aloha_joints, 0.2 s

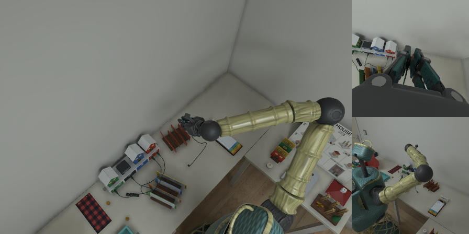R joints 152 42 61 126 90 64 76, 642 -92 501, 71 8 -70, 12 -99 1, 11. Torso joints 614. Camera 165 253 1568, 42 -27 -87, -53 -85 0
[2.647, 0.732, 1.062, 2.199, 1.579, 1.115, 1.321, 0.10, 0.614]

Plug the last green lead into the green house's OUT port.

[2.610, 0.642, 1.064, 2.238, 1.515, 1.078, 1.456, 0.00, 0.614]
